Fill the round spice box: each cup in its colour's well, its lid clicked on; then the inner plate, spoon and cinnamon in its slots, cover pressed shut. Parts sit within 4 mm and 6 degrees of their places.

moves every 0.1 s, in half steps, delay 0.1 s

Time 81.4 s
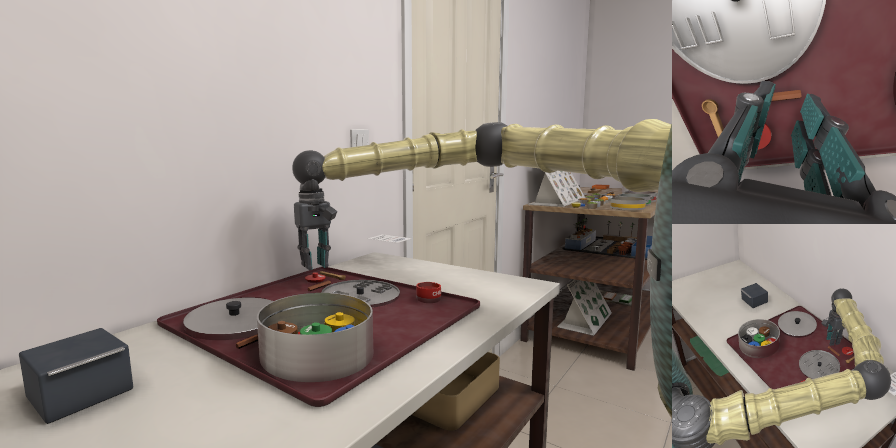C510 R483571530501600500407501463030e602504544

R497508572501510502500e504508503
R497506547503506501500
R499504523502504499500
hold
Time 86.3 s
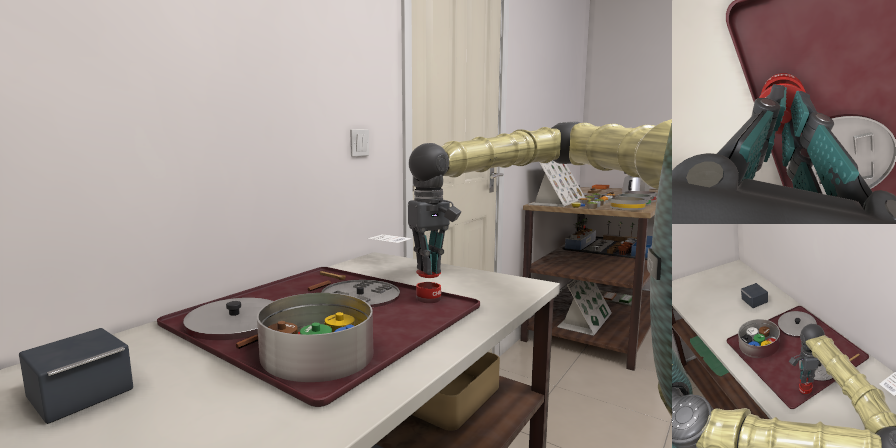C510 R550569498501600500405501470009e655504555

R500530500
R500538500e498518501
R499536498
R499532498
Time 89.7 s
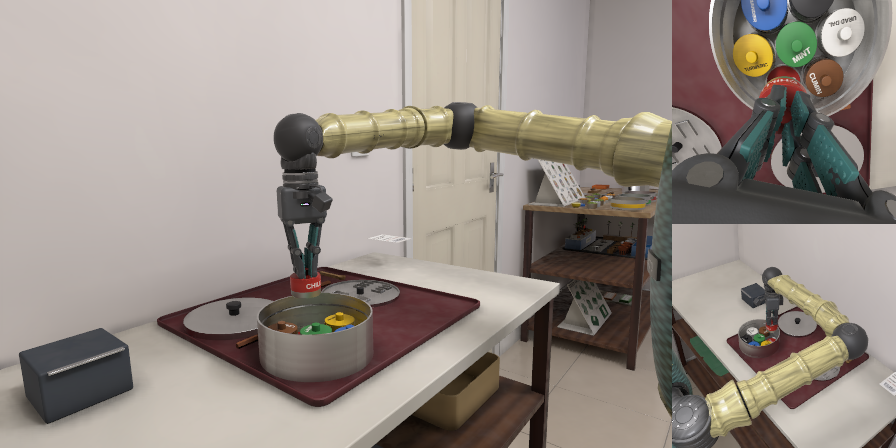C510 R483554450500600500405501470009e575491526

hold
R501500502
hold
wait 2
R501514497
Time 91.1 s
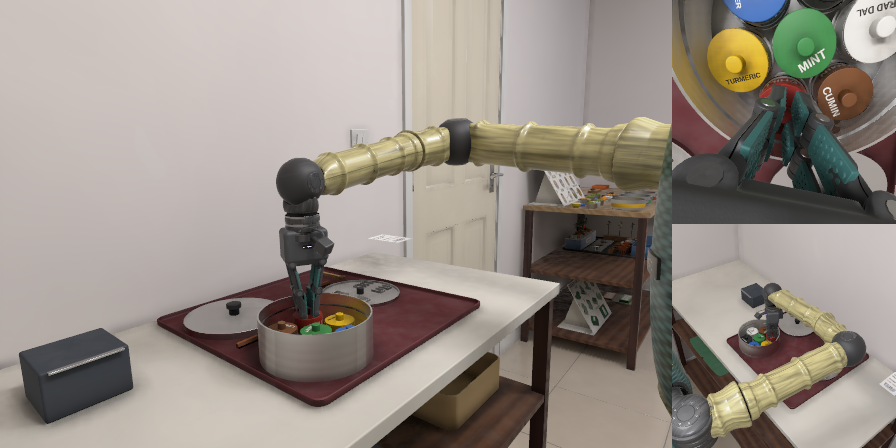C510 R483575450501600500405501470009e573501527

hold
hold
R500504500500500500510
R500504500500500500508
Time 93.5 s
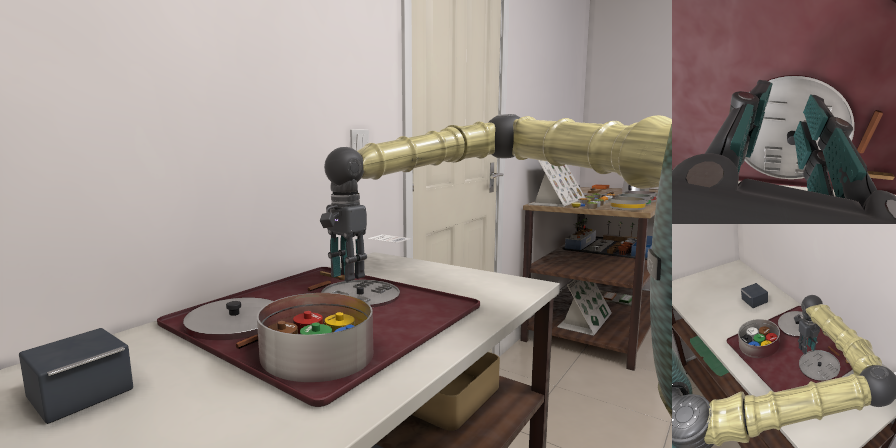C510 R505570497500600500443500582036e612498547

R526510559502548499500
R518506538502532499500
R510504519500516500500
R504502507
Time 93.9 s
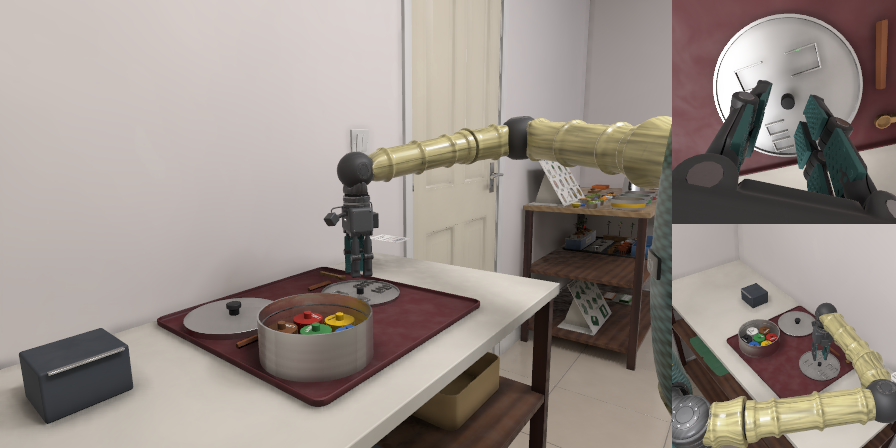C510 R511572511500600500478500598036e623499551

hold
R499498498502500499500
hold
hold
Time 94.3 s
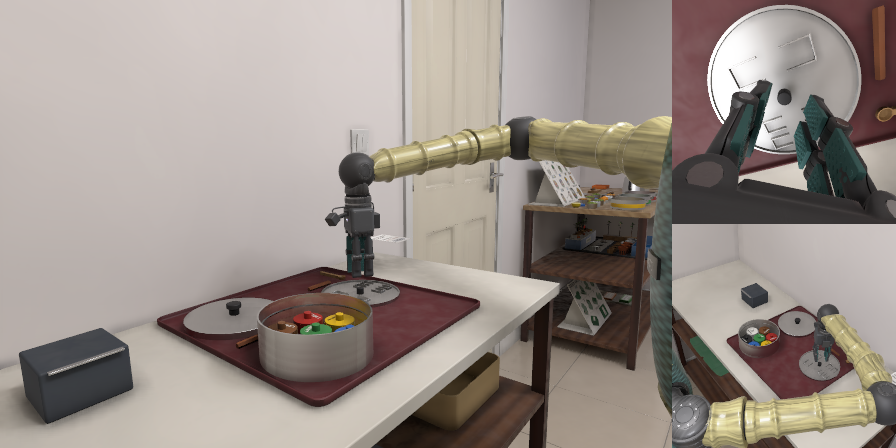C510 R512573511501600500479500598036e623499551

hold
hold
R498498496
hold
hold
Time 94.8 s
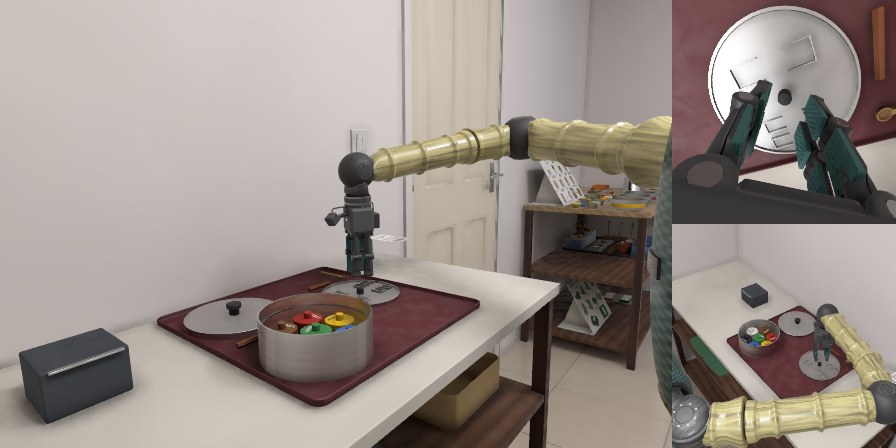C510 R511572511501600500479500598036e623499551

hold
R500512500500500500494
R500526500
R500540500
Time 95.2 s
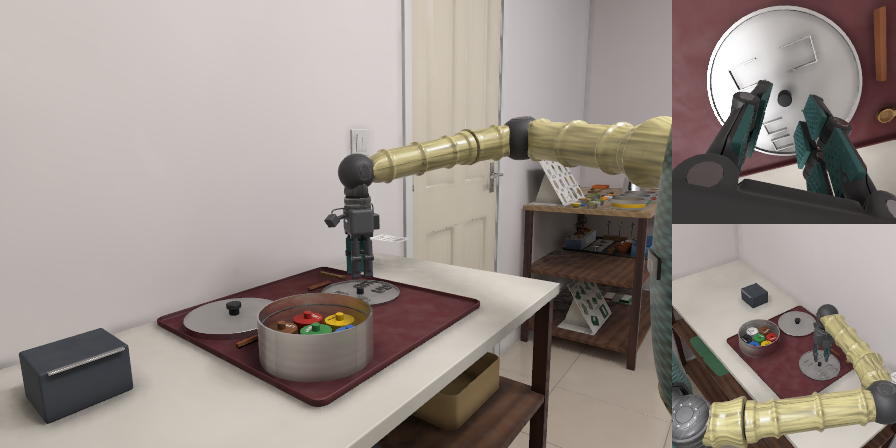C510 R511575511501600500479500598030e623500551

R497546499
R499538498e496518500
R499524498500500500470e501516502
hold
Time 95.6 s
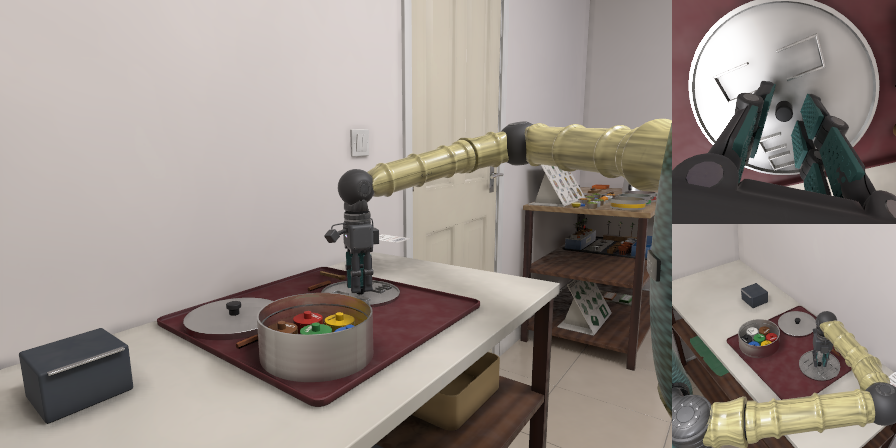C510 R511583511501600500479500598018e621504551

hold
hold
R501498497
R500486496
R497470490500496500500
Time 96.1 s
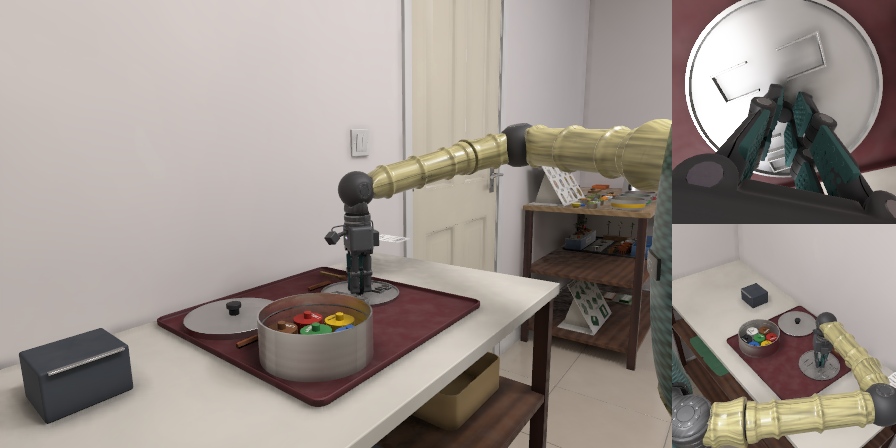C510 R511583511501600500479500598014e621504551

R490452469500482500500
R485440445500466500500
R478438423500452500500
R472442411500446500500e444478480
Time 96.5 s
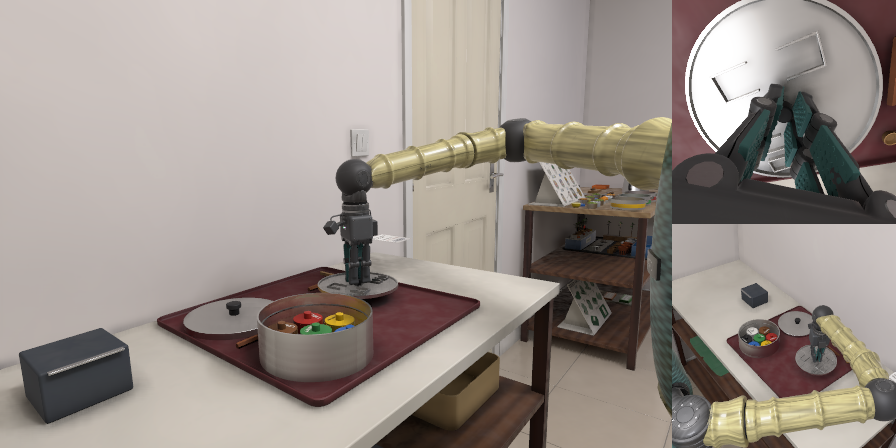C510 R509573503501600500461500592014e616498549

R470448405500444500500e438480476
R471454402500442500500e433478472
R469466399500440500500e430482469
R469478397500440500500e425490465
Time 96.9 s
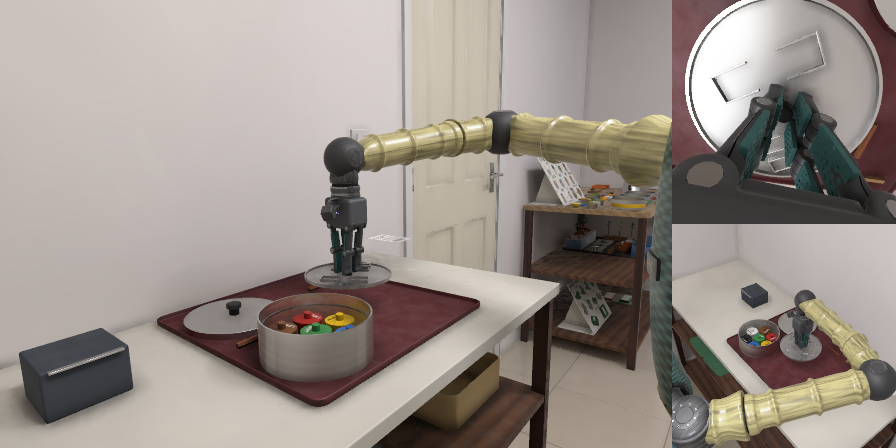C510 R502562482500600501426500567014e602494543

R467490393500442500500e423494461
R468496392497444499500e420496456
R468498392497444499500e421498453
R468498395500444500500e422502450
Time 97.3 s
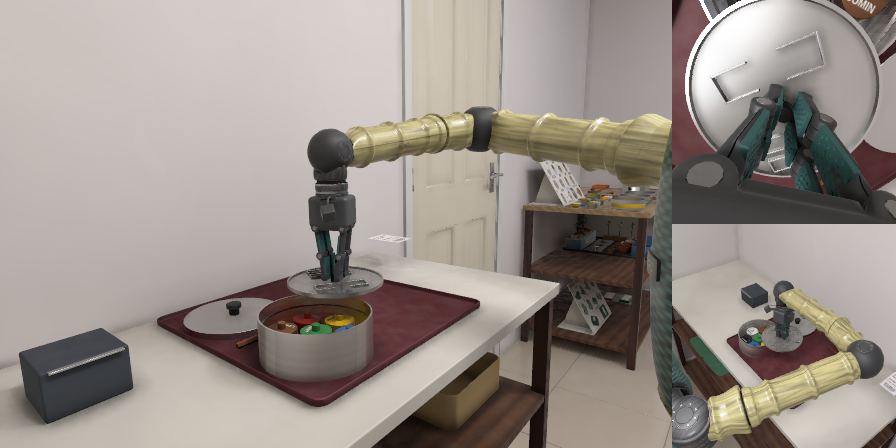C510 R495560459501600500404501528014e584493533

R470502403501446502500
R472504413498452501500
R483502437498466501500
R489500461500478500500
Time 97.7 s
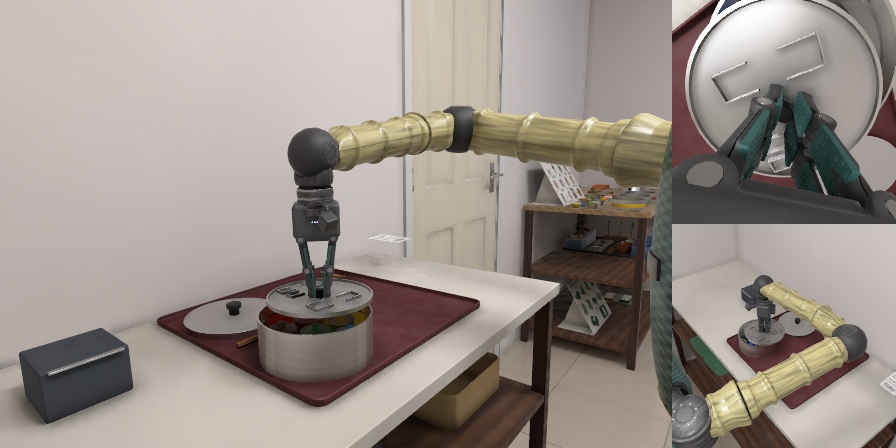C510 R489561438501600501401501490014e570493523

R495498482500490500500
hold
hold
hold
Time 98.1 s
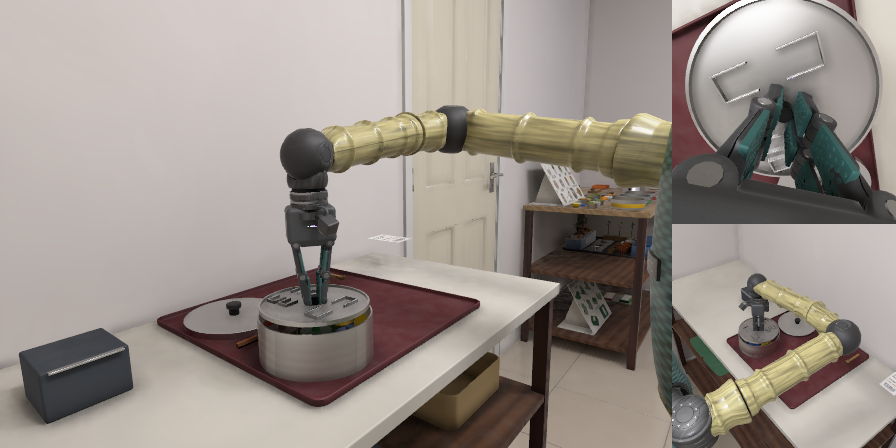C510 R488561435501600501401501483014e569493522

hold
R500508500
R500516500
R500524500
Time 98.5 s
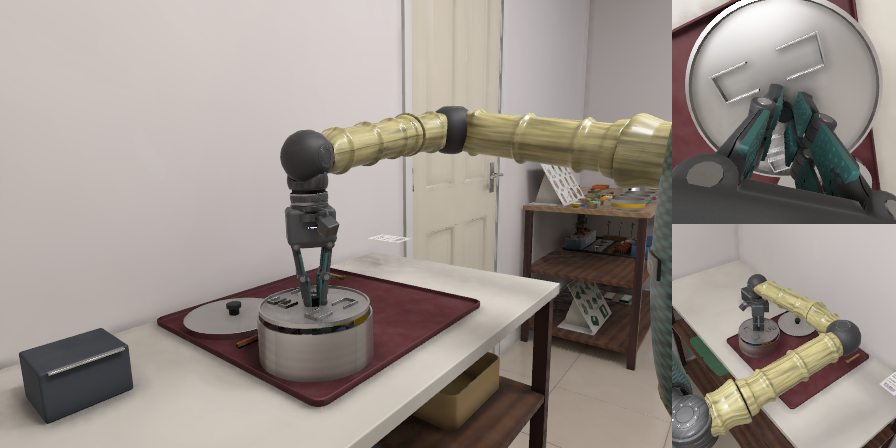C510 R488563435501600501401501483014e569494522

R500526500
R500526500
R500524500
R500514500
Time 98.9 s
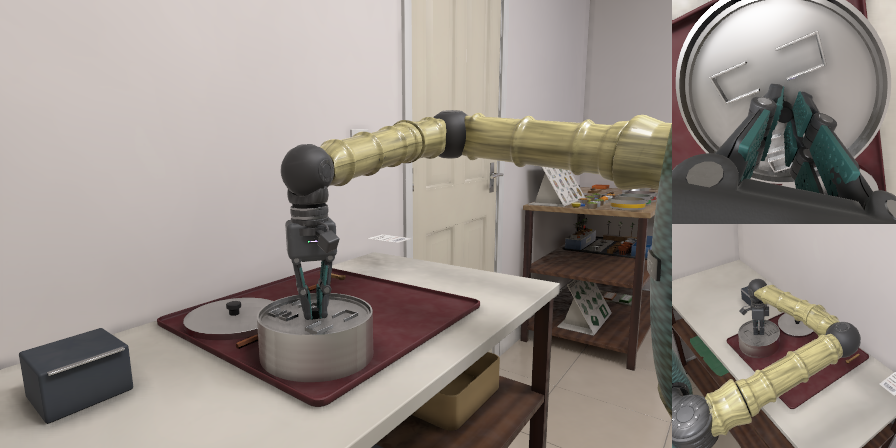C510 R487568435501600501401501483014e568496522

hold
hold
hold
R502500499500500500510
hold
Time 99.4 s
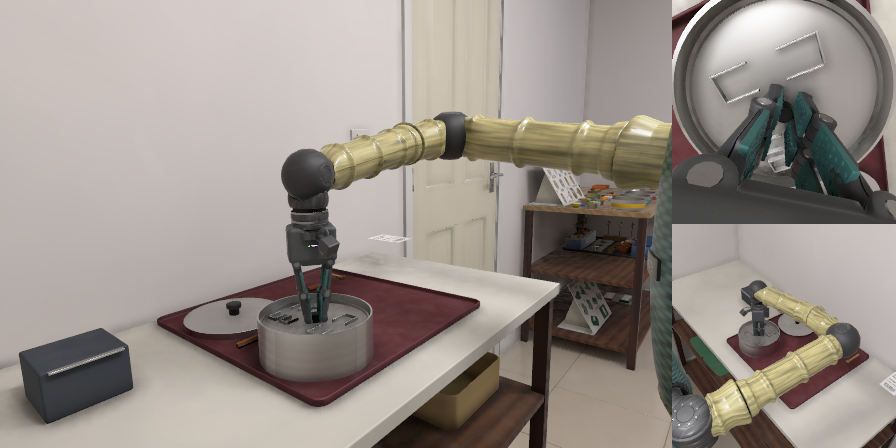C510 R488570435501600501401501483017e568497522

hold
hold
hold
R499488498e501502502
R498474501500502500500
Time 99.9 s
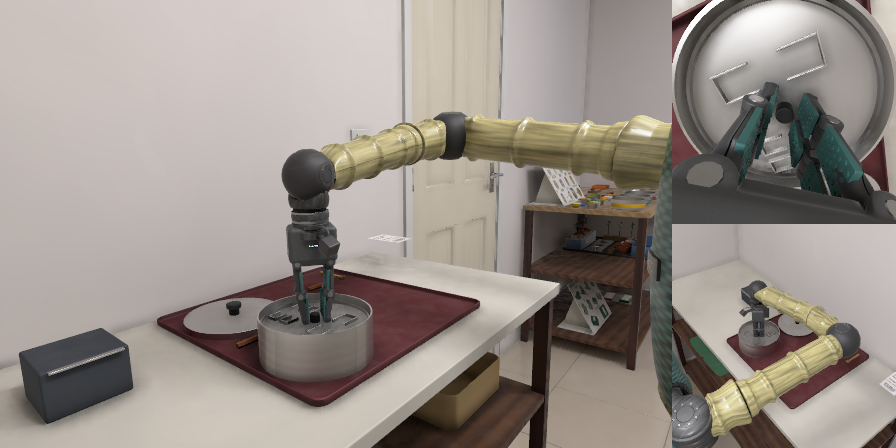C510 R488569435501600501401501483024e568497522

R499456512498504501500
R501446524498510501512
R505458552496532500500
R503476580493552499500
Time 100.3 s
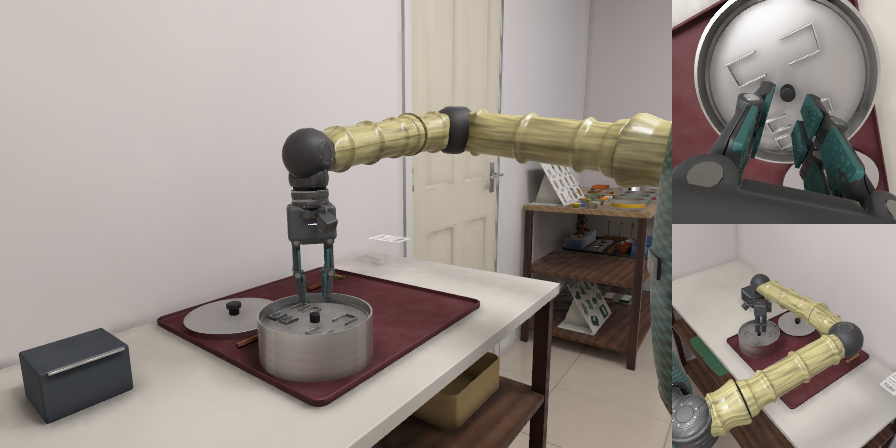C510 R488559441500600499400500495036e573493525

R503490596493560499500e564508548
R504496602494564501500
R504502602493564504500
R504504602493564504500
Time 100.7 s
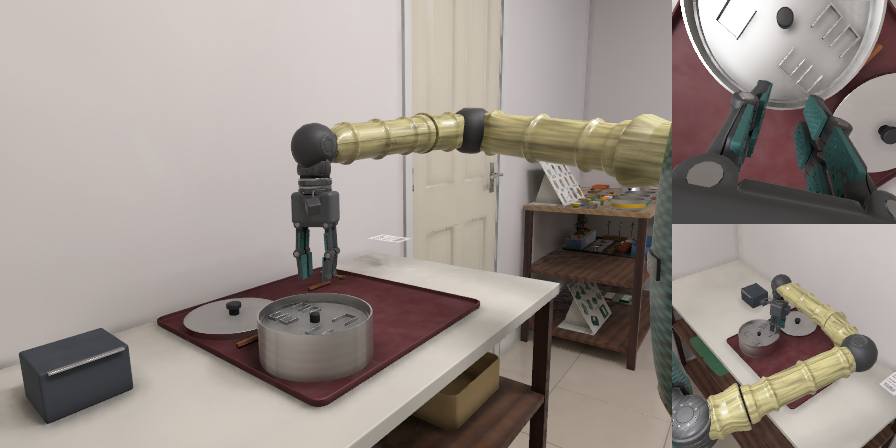C510 R488558460498600494407500536036e584494533

R503510605494564505500
R503516605494562505500e566518535
R504520602496562505500e561520531
R502520603497564506500
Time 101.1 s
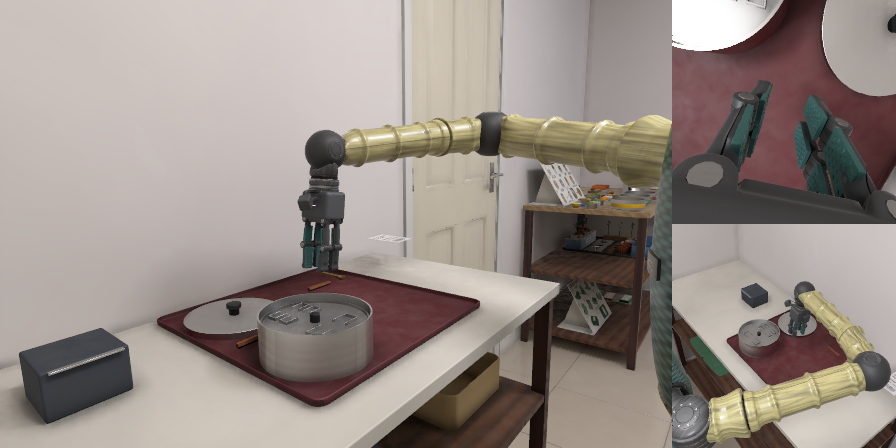C510 R489561486490599492439500579036e602497544

R502518603497564508500
R503518605497564508500
R504520602500562509500
R504520602500562509500e544514515
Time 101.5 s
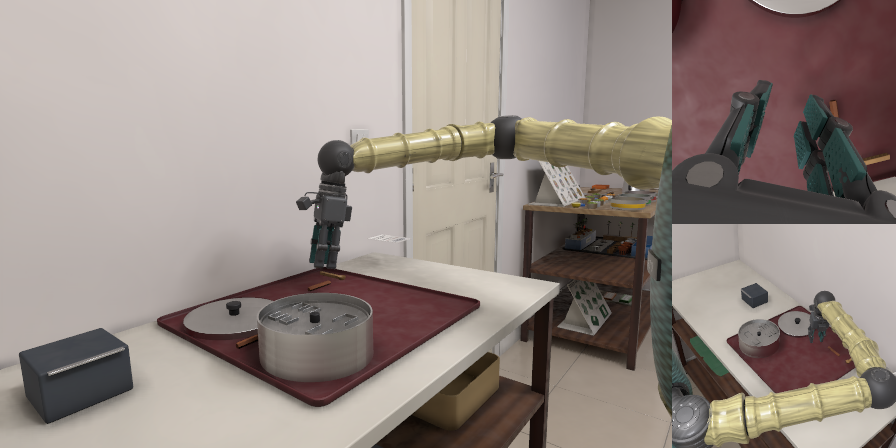C510 R490565506482598496477500597036e612499547

R502518603500564509500e539518514
R502520603502564508500
R502520603503564510500
R504520602505562509500
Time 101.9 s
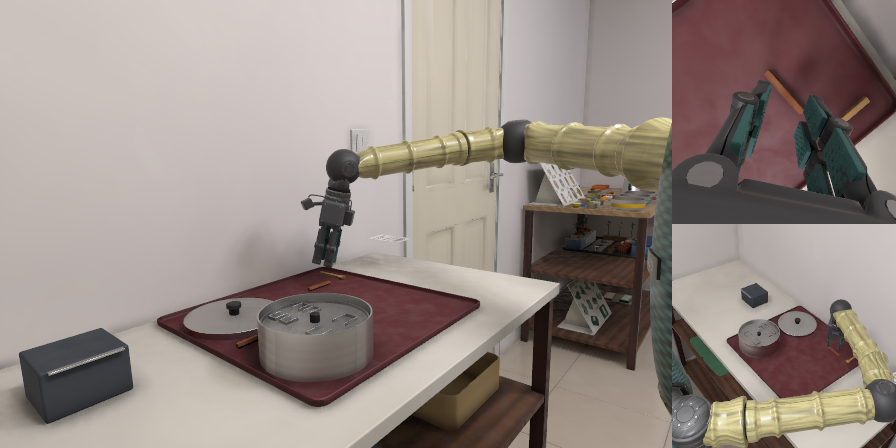C510 R491570529476597506526500597036e620501550

R504518595505558506500
R502516582505552506500
R501512558505536504500
R500504534504522503500
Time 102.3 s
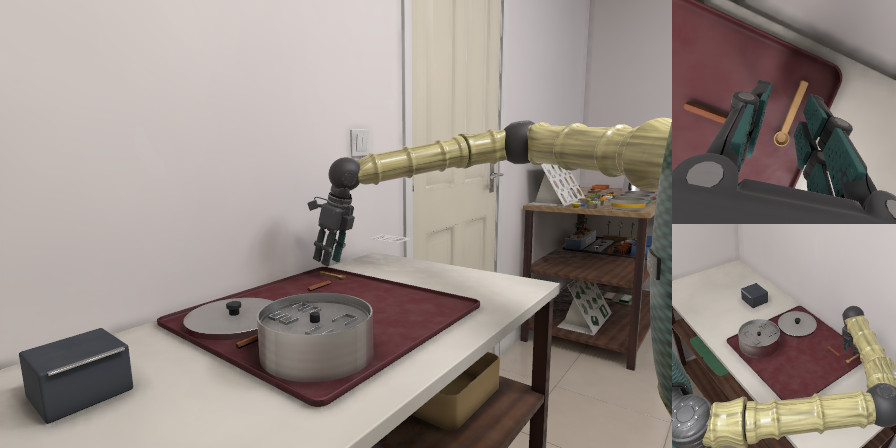C510 R492574550477595519564500577036e623502551

R500500513
hold
hold
R500510500500500500486
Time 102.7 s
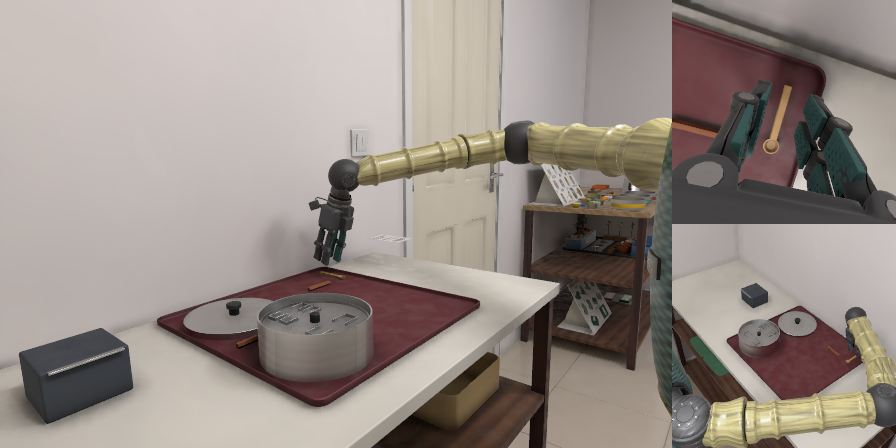C510 R492574552477595521567500574036e623502551

R501522502
R501534502e498520501
R500540500
R500532500
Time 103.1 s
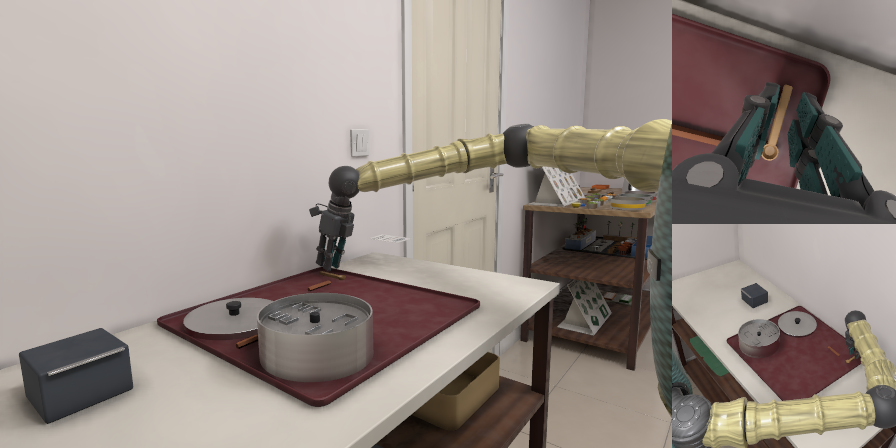C510 R492581553478595521568500574022e622506551

R499518498
hold
hold
R500498500500500500486
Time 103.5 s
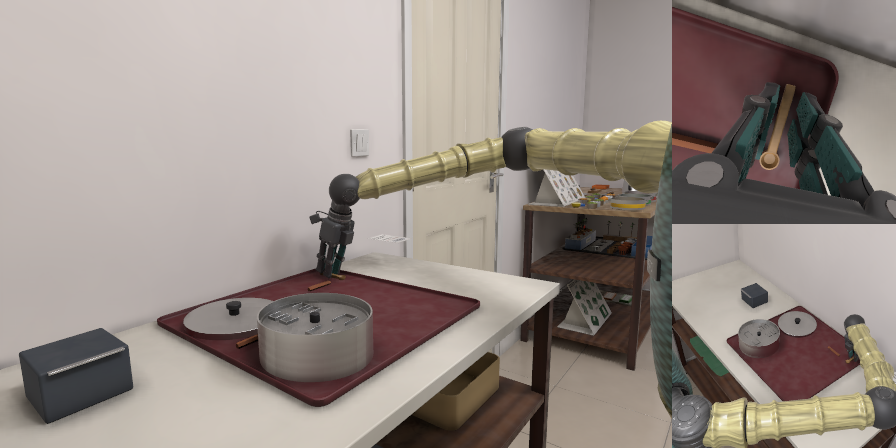C510 R492584553477595521568500574022e622506551

R500500500
hold
hold
R501498497
R500486496
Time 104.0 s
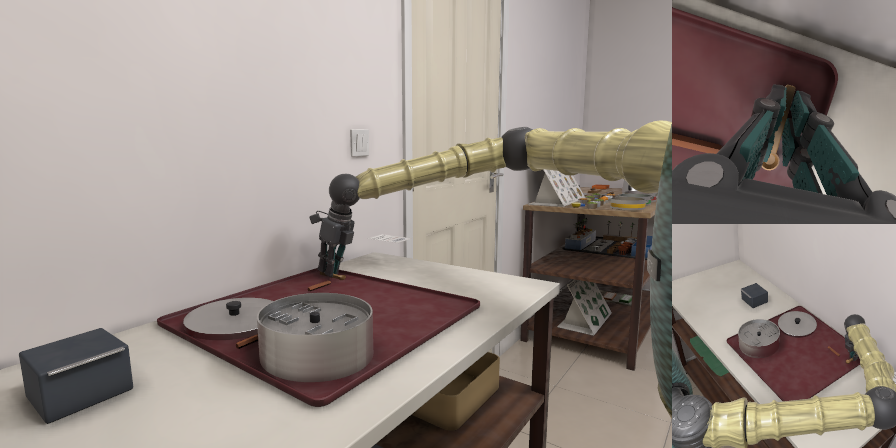C510 R492584553477595521568500574009e622506551

R500474487
R499466460500488500500
R500464430500474500500
R502470409500466500500
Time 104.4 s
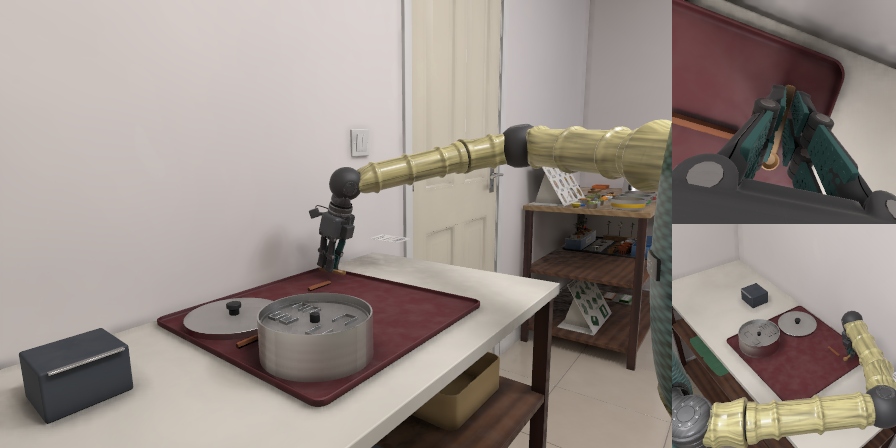C510 R492578547476595520563500578009e623504551

R503476397500464500500e500496500
R502480395499462498500
R501480394499462498500
R501480394500462500500
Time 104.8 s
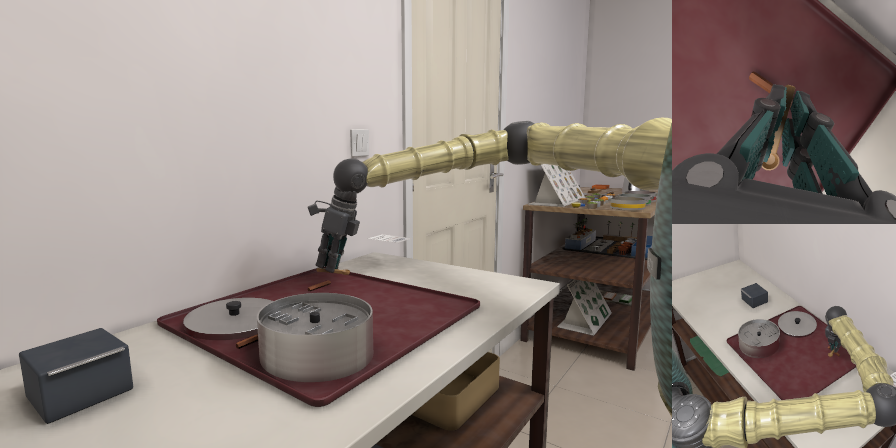C510 R492572522472595512536499593009e622502551

R501482394500462500500
R501482394499462498500e473496492
R501480394499464498500
R501480394498462501500
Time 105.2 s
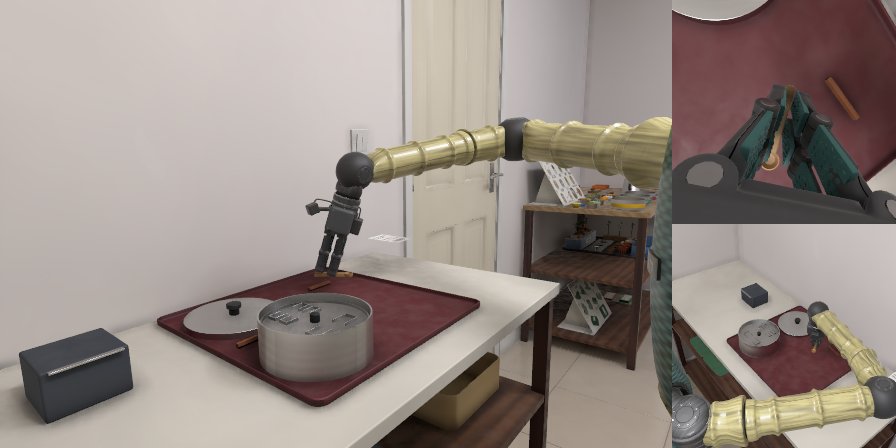C510 R492569499470595504508499600009e617500549

R501478394498462501500
R502480395499462498500e461492486
R501482394499462498500e456498485
R502486395499462498500
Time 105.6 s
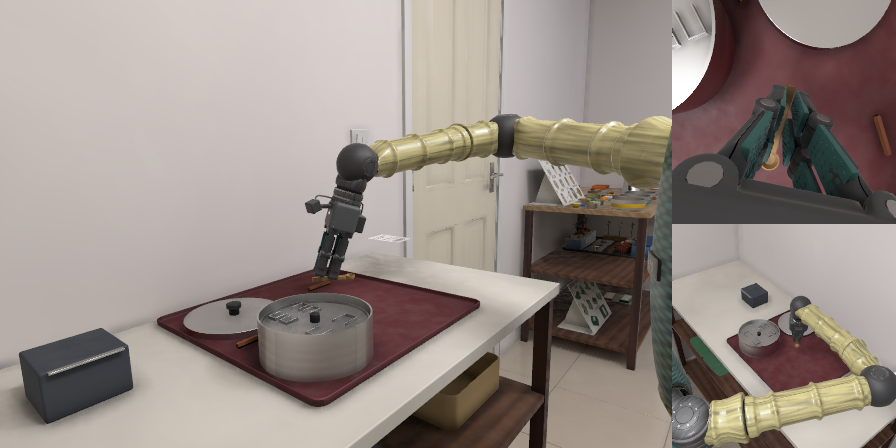C510 R492564479470595496483499599009e611498547

R502486395498462501500
R502488393498462501500
R502492393499464498500
R501494394499464498500e439498469
